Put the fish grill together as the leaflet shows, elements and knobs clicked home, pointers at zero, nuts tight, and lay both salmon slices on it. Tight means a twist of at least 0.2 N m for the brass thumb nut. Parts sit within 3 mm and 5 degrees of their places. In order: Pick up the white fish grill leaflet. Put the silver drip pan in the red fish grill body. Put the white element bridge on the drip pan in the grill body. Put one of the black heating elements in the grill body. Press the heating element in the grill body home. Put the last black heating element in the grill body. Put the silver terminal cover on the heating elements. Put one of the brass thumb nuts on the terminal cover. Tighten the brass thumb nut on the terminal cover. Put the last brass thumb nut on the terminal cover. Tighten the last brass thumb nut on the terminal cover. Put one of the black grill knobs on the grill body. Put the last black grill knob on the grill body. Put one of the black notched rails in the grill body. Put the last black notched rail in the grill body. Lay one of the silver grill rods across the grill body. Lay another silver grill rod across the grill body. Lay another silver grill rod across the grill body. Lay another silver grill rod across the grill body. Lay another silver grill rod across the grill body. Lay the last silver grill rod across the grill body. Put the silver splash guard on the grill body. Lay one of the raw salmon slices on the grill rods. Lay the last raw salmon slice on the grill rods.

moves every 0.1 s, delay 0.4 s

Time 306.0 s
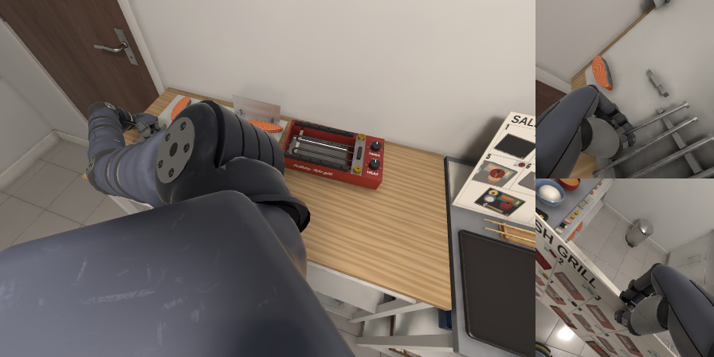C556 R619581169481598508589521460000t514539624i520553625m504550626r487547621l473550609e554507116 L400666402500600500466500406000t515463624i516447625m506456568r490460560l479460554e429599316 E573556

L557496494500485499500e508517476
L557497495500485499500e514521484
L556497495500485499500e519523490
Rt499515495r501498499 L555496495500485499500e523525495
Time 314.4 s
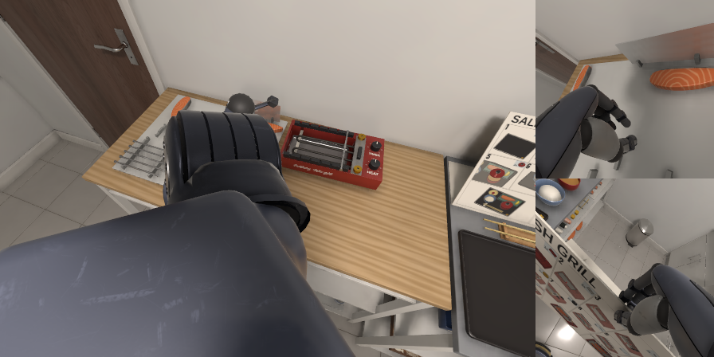C556 R619582169481598509589521460000t515538624i521553625m504550626r488546621l473550609e554507116 L475655397500600500539500408005t515467624i516439626m507457574r490459566l479461560e460628301 E573556

L446502500500514499500
L447502500500515500500
L447503499500515500500
L446502498501515500500
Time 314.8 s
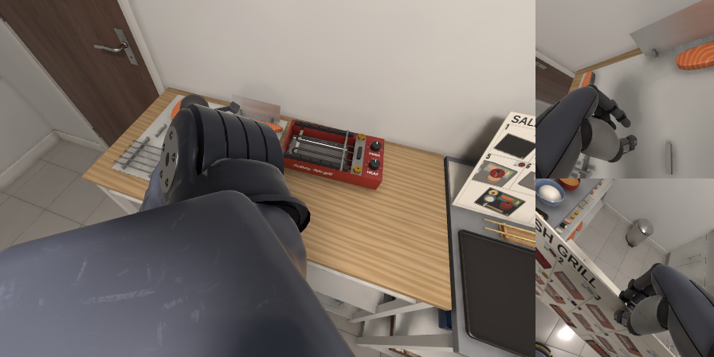C556 R619581169481598509589521460000t515539624i521553625m504550626r488546621l473550609e554507116 L449656398500600500514500401005t515467624i516439626m507457574r490459566l479461560e439617295 E573556

L447502498501515500500
L448502497500514500500
L451502497500514500500
L462502498500511500500
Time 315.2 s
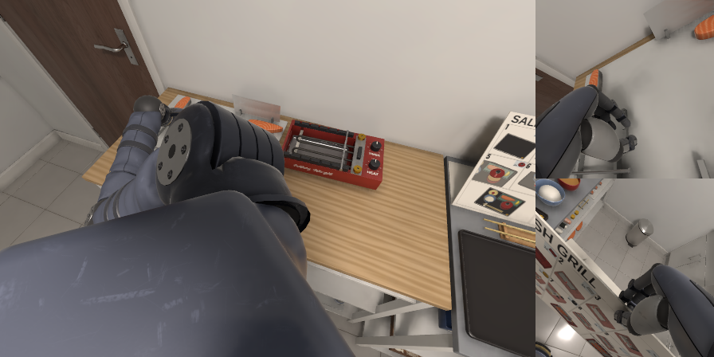C556 R619581169481598509589521460000t515539624i521553625m504550626r488546621l473550609e554507116 L428657398500600499494499400005t515467624i516439626m507457574r490459566l479461560e430608295 E573556

L474502499500507500500
L487501499500504501500
L496500499
hold
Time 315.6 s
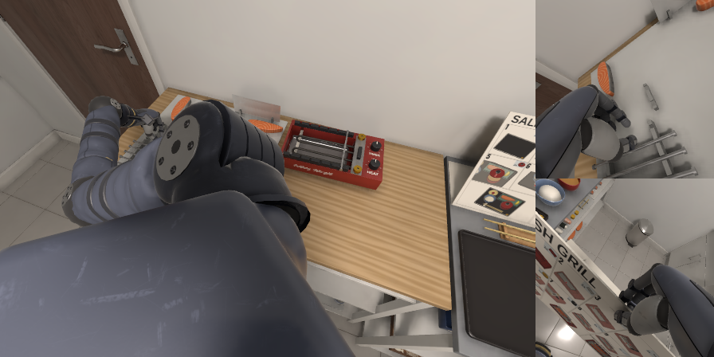C556 R619581169481598509589521460000t515539624i521553625m504550626r488546621l473550609e554507116 L405658397501600500472500404005t515467624i516439626m507457574r490459566l479461560e425600302 E573556

hold
L500510500
L500519500
L500521501
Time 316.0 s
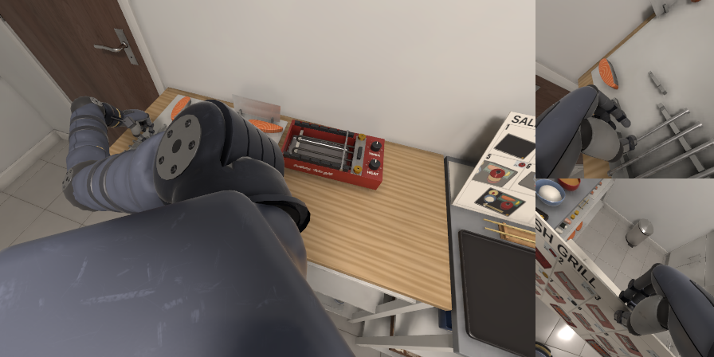C556 R619581169481598509589521460000t515539624i521553625m504550626r488546621l473550609e554507116 L398658396500600500466500406005t515467624i516439626m507457574r490459566l479461560e424597307 E573556

L500520501
L500517500
L500512499t500496500i500505500
L500507500t500495500i500506500
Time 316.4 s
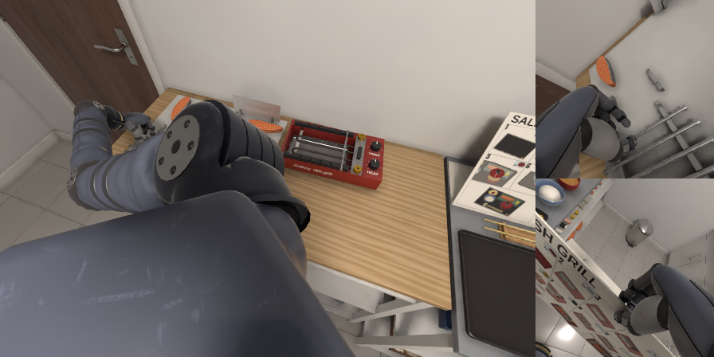C556 R619581169481598509589521460000t515539624i521553625m504550626r488546621l473550609e554507116 L398662396500600500466500406005t515467624i516439626m507457574r490459566l479461560e426598309 E573556

Lt500495500i501507500
Lt500495500i501507499
Lt500499500i501504499
Lt501496498i501506498m500500499r500500499l500500499
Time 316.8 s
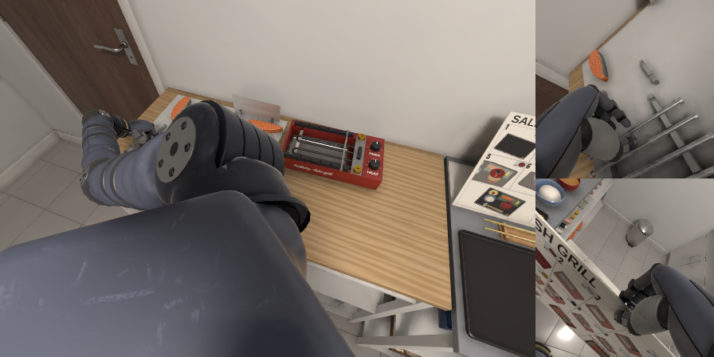C556 R619581169481598509589521460000t515539624i521553625m504550626r488546621l473550609e554507116 L398669396500600500466500406004t515467624i516440626m507457574r490459566l479461560e428600312 E573556

Lt501492497i501508497m500500497r500500497l500500497
hold
Lm500500497r500500497l501500497
Lm500500497r500500497l501499497
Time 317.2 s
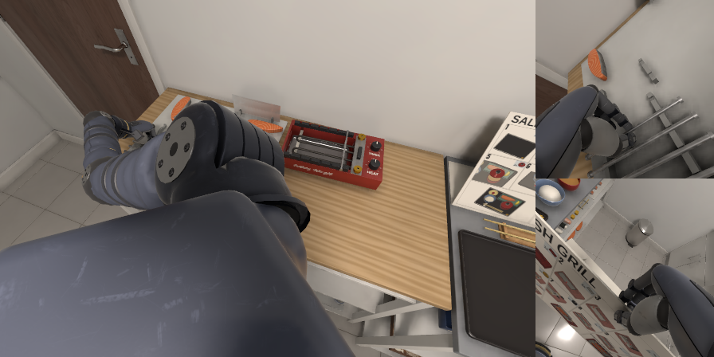C556 R619581169481598509589521460000t515539624i521553625m504550626r488546621l473550609e554507116 L398670396500600500466500406000t515463625i516445626m507457574r490459566l479461560e428600312 E573556

L500496500m500500497
L500491500m500500497r500500497l500499498
L500485500
L502480500500499500500m500500497r500499498l500499498
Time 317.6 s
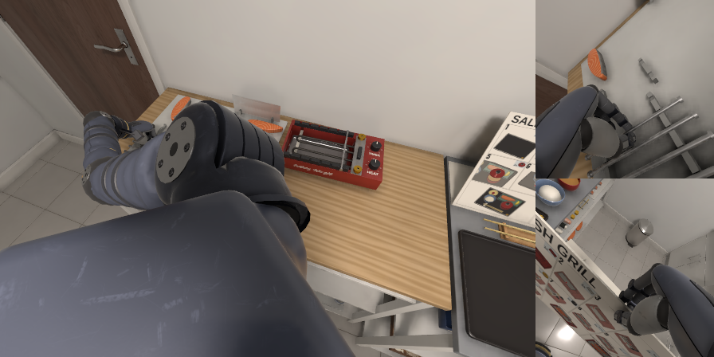C556 R619581169481598509589521460000t515539624i521553625m504550626r488546621l473550609e554507116 L398670396500600500466500406000t515463624i516446626m507457570r490460562l479461556e428600312 E573556

L513476499500496500500
L526475498500492500500
L540483497500488500500m500499499r500499499
L550492496500486499500e505514471
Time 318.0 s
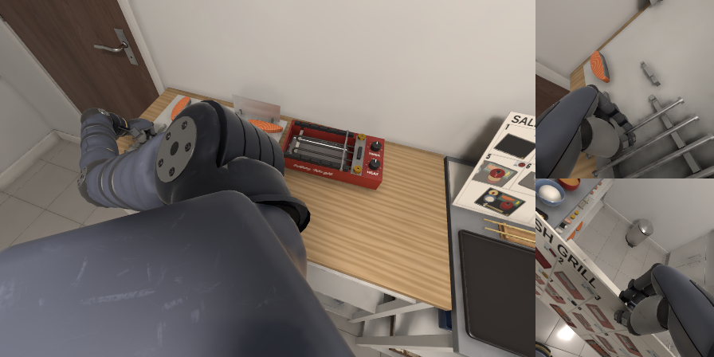C556 R619581169481598508589521460000t515539624i521553625m504550626r488546621l473550609e554507116 L398666396500600500466500406000t515463624i516446626m507456567r490460560l479460554e427600310 E573556

L555496497501485499500
L555497498500485499500
L554497497500485499500
L553497497500485499500
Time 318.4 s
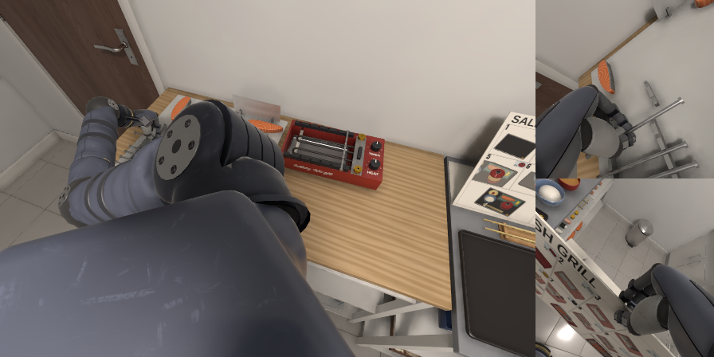C556 R619581169481598508589521460000t515539624i521553625m504550626r488546621l473550609e554507116 L412657395499600499480499402000t515463624i516446626m507456565r490458558l479459552e425602295 E573556

L553496497500485500500e528528501
L553496497499484500500e532528505
L554497497499484500500
L553497497500485500500
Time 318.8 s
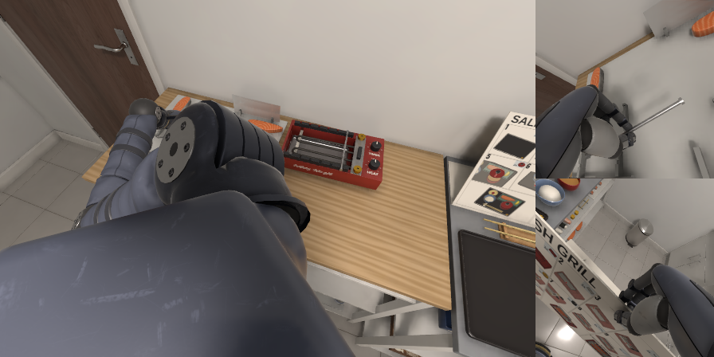C556 R619582169481598508589521460000t515539624i521553625m504550626r488546621l473550609e554507116 L433656394500600500499500400000t515463624i516446626m507455565r490458558l479459552e430609290 E573556

L553496497500485500500
Rt500516494i499492497 L553496497500485500500
L553496497500485500500
L553497497499485500500
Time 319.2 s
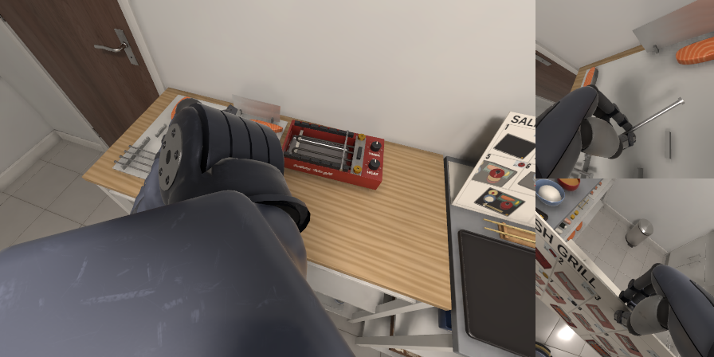C556 R619582169481598508589521460000t515539624i521553625m504550626r488546621l473550609e554507116 L457654392500600500523500403000t515463624i516446626m507455565r490458558l479459552e443620292 E573556

L553497497499485500500e543510521
L553496497500485500500e543507520
L553496497500485500500e547504519
L553496497499485500500e550501518
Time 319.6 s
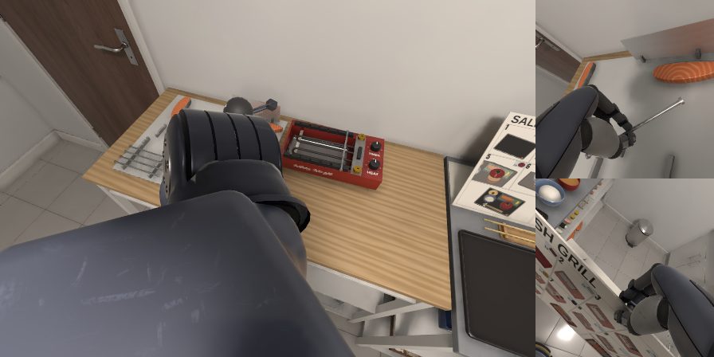C556 R619582169481598508589521460000t515539624i521554625m504550626r488546621l473550609e554507116 L480652391500600501545501411000t515463624i516446626m507455565r490458558l479459552e461629298 E573556

L553496497499485500500e551498516
L553497497500485500500e551495514
L553497497500485500500e551491512
L553496496499485500500e551487511
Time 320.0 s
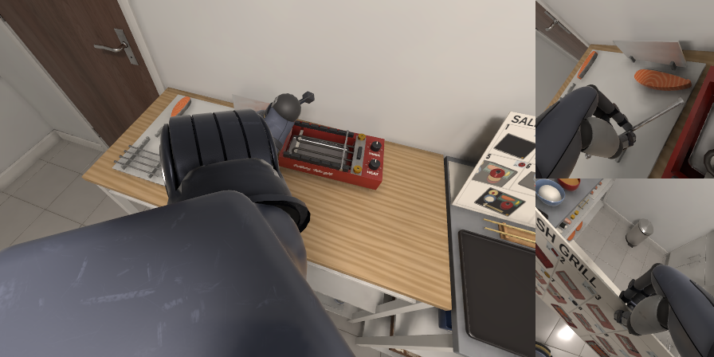C556 R619581169481598508589521460000t515539624i521554625m504550626r488546621l473550609e554507116 L507650389500600501567500426000t515463624i516446626m507455565r490458558l479459552e487633308 E573556

L553496496499485500500e552483509
L552497497500485499500e555480504
L552500497500486499500e553476502
L547503497500487500500e545474503
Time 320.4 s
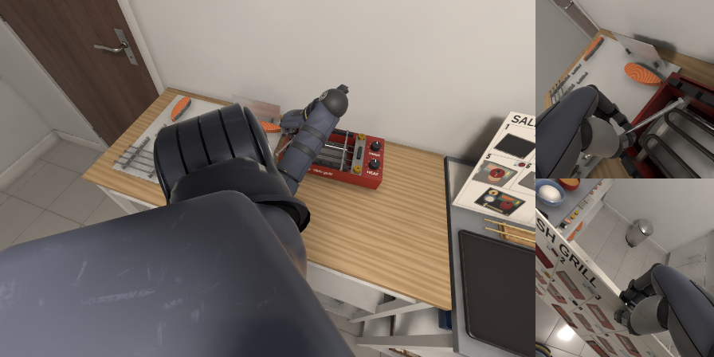C556 R619581169481598509589521460000t515539624i521554625m504550626r488546621l473550609e553507116 L528649388500600501581501441000t515463624i516446626m507455565r490458558l479459552e504630312 E573556

L531510498500491500500
L514516499500496499500
L503512499
R498498500 L500504500
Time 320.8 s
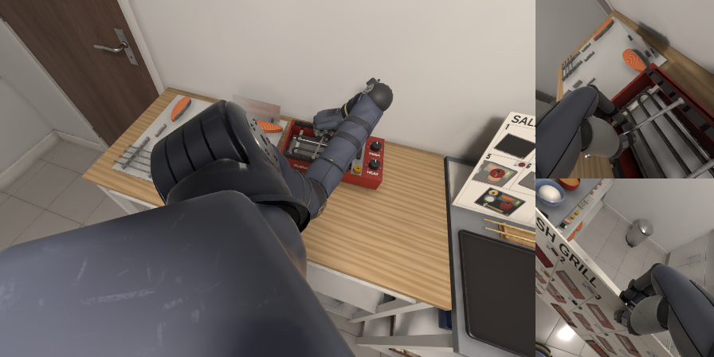C556 R619581169481598509589521460000t515539624i521554625m504550626r488546621l473550609e553507116 L551648386500600500592500461000t515463624i516446626m507455565r490458558l479459552e527622315 E573556

hold
hold
L500502500499498500500
L499504500499497501500
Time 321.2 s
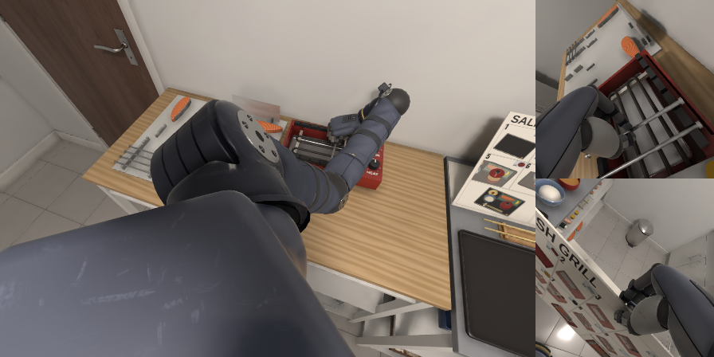C556 R619582169481598509589521460000t515539624i521554625m504550626r488546621l473550609e553507116 L560653386500600500595500470000t515463624i516446626m507455565r490458558l479459552e535617315 E573556

L499506500499497501500
L499507500499498500500
L499506500
L499505500
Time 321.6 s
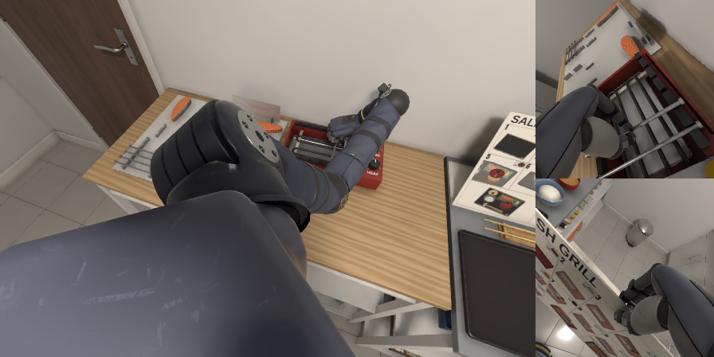C556 R619582169481598509589521460000t515539624i521554625m504550626r488546621l473550609e553507116 L560654386500600499596500471000t515463624i516446626m507455565r490458558l479459552e535616316 E573556

L500503500
L500501500
hold
hold
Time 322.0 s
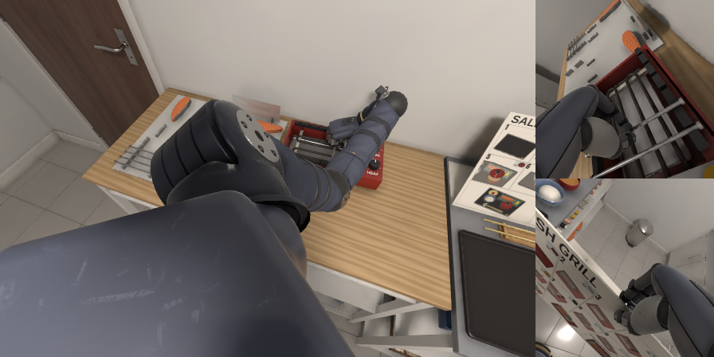C556 R619582169481598509589521460000t515539624i521554625m504550626r488546621l473550609e553507116 L560657386500600498596500474000t515463624i516446626m507455565r490458558l479459552e536616316 E573556

Lt501493498i501505498
L500499500t500497499i500502499
Lt500501500i500499500
Lt500502500i500498500
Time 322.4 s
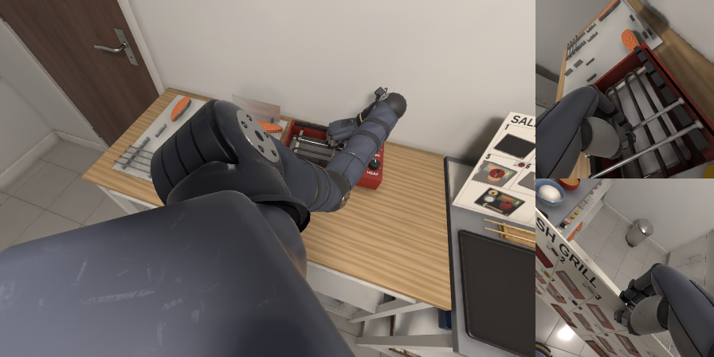C556 R619582169481598509589521460000t515539624i521554625m504550626r488546621l473550609e553507116 L560657386500600498596500474000t515463624i516446626m507455565r490458558l479459552e535616316 E573556

Lt500504500i500497500
Lt500504500i499496500
Lt500502500i499495500m500500501r500500501l500500501
Lm500502504r500500502l500500503
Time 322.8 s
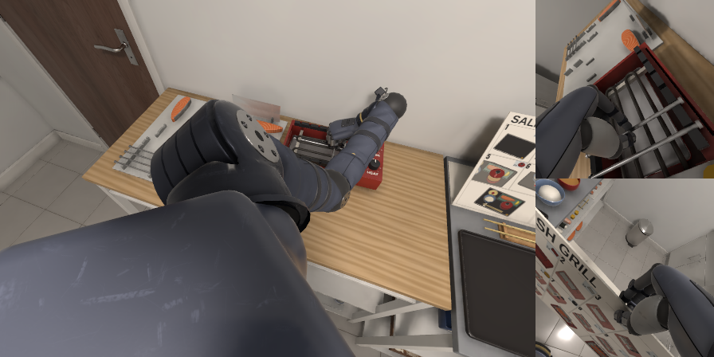C556 R619582169481598509589521460000t515539624i521554625m504550626r488546621l473550609e553507116 L560657386500600498596500473000t515463624i516445626m507455565r490458558l479459552e536616316 E573556

Li500498500m500502504l500501503
Lm500500502r500503504l500501503
Lm500500502r500502504l500500503
Lm500500502l500500502
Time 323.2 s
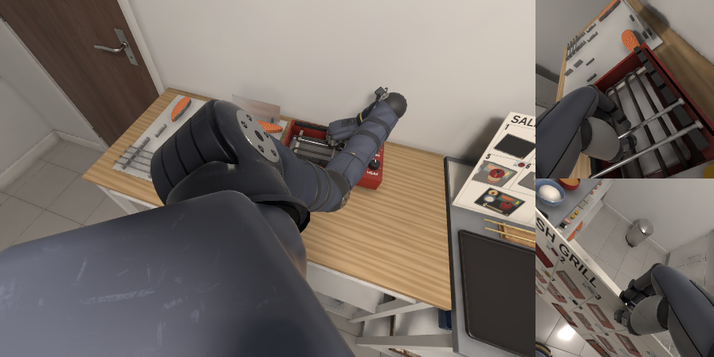C556 R619582169481598509589521460000t515539624i521554625m504550626r488546621l473550609e553507116 L560657386500600498596500473004t515467624i516441626m507455565r490458558l479459553e536616316 E573556

Rt499516494r500499500 Lr500500502l500500502
L499499500m500500502r500500502
L499495500m499500502
L498491500m499500502r500500502l501500501
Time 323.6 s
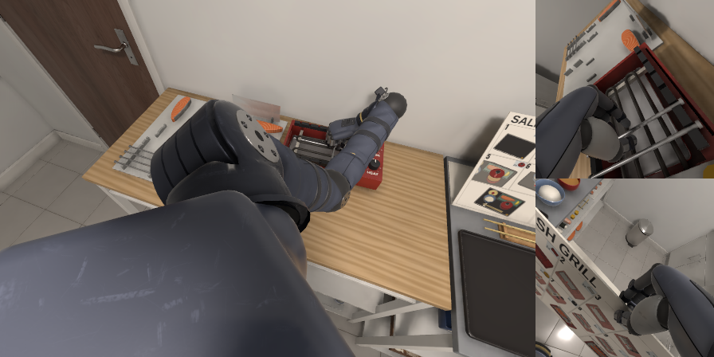C556 R619582169481598509589521460000t515539624i521554625m504550626r488546621l473550609e553507116 L560657386500600498596500473004t515467624i516439626m507457569r490460562l478460556e536616316 E573556

L493488501500502500500m500500502
L485487503500504500500l500501501
L471491506500508500500m500499502l500501501
L458497508500512500500
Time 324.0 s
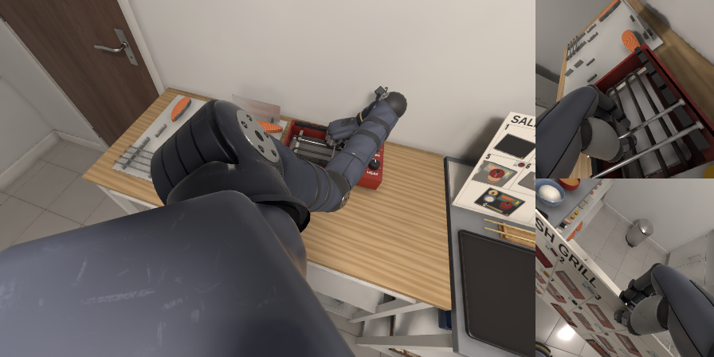C556 R619582169481598509589521460000t515539624i521554625m504550626r487546622l473550609e553507116 L560656386500600498596500473004t515467624i516439626m507457571r490460565l478460558e535616316 E573556

L450501508500514500500
L446502508500515500500
L445503508500516500500
L445503507500516500500e448515493
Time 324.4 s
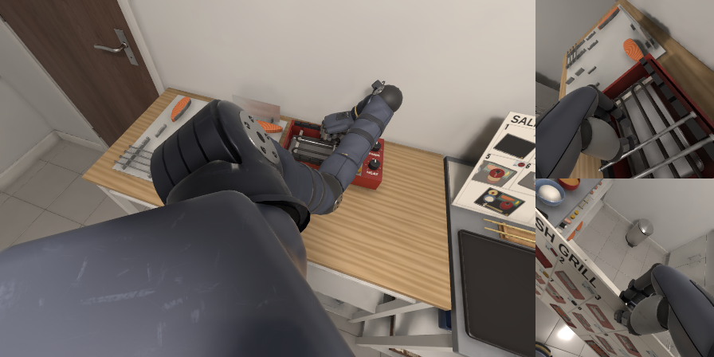C556 R619582169481598509589521460000t515539624i521554625m504550626r487546622l473550609e553507116 L553652387500600499594500467004t515467624i516439626m506457573r490460566l479461560e530620316 E573556

L445502507500516500500e447512493
L445502506500516500500e449508490
L446503505500515500500e451505487
L445503505501515500500e451501486
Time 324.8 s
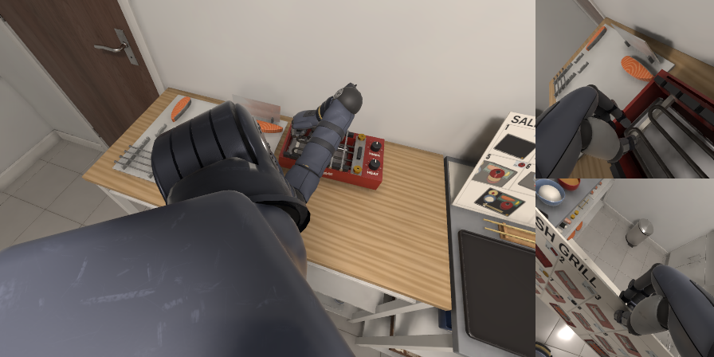C556 R619582169481598508589521460000t515539624i521554625m504550626r487546622l473550609e554507116 L530652390500600498584499446004t515467624i516439626m506456574r490460566l479461560e511629312 E573556

L445503504501516500500e451499485
L445502503500516499500e452495484
L445502502500515499500e454492483
Rt499515494r501498498 L445503501501515500500e455489482
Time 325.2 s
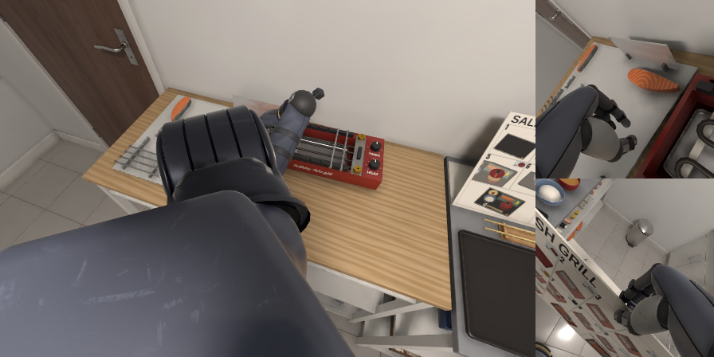C556 R619581169481598509589521460000t515539624i521554625m504550626r487546622l473550609e554507116 L506653393499600498569499427004t515467624i516439626m506456574r490460566l479461560e488633308 E573556

L445503501501516500500
L445502500500516500500
L445502499500515500500
Rr500499500 L445503499500515499500
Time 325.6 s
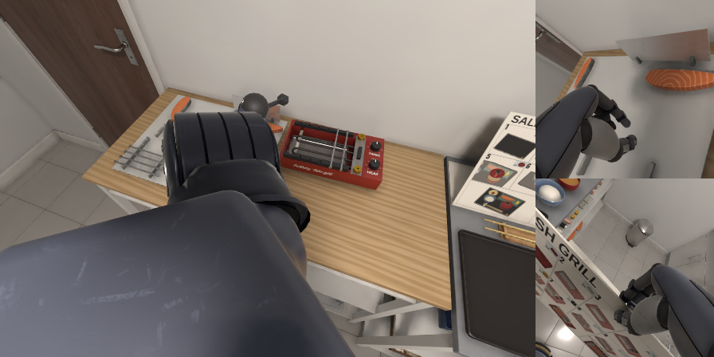C556 R619581169481598509589521460000t515539624i521554625m504550626r487546622l473550609e553507116 L482654395500600499549499413004t515467624i516439626m506456574r490460566l479461560e467631301 E573556

L445503499501516499500
L445502498501516500500
L445503496500515500500
L445503496500516500500
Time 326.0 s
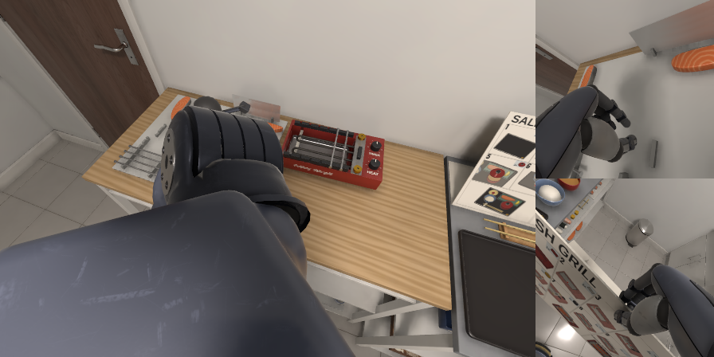C556 R619581169481598509589521460000t515539624i521554625m504550626r488546621l473550609e553507116 L457655395499600499526499404004t515467624i516439626m506456574r490460566l479461560e448623294 E573556

L445502496501516500500
L446502495501515499500
L447502495500515499500
L449502495500515500500
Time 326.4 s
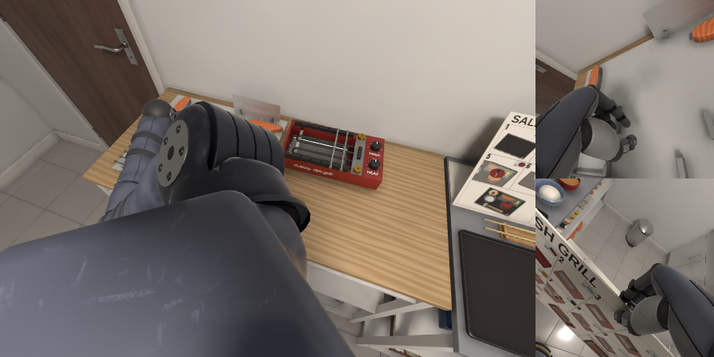C556 R619581169481598509589521460000t515539624i521554625m504550626r488547622l473550609e553507116 L430657394500600499499499400004t515467624i516439626m506456574r490460566l479461560e430608291 E573556

L460502495501512501500
L473502496501508501500
L486501498500504500500
hold
